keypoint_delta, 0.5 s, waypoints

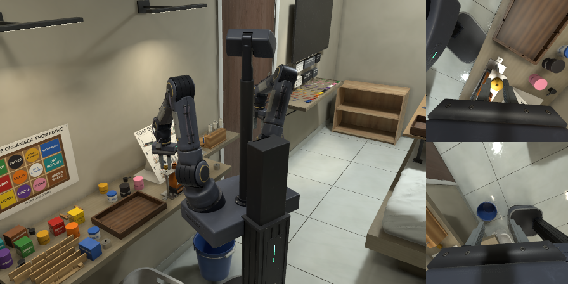R 243 786 1915, -1 100 0, 59 0 -81, 55. L -244 813 1525, 0 100 0, -98 0 22, 25. Base. Camera 982, -1 41 91, 100 2 0

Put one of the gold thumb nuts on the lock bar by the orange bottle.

R500501501 L499507501525501494476501504 B500500500
